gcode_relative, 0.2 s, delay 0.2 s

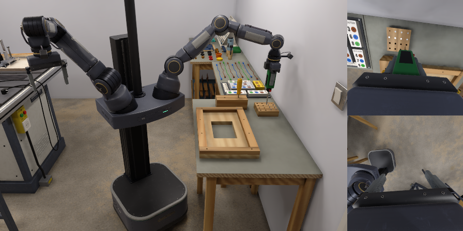R 206 -483 401, 0 0 -100, 0 -100 0, 110. L 424 613 217, 0 0 -100, 82 -57 0, 42. Base. Camera 1305 -619 810, -73 47 -49, 56 83 -2

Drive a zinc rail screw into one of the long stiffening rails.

T1 G91 G1 X0.1 Y0.4 Z0.2
T2 G91 G1 X-1.8 Y26.1 Z-4.5 A0.0 B0.0 C0.0 S31.9
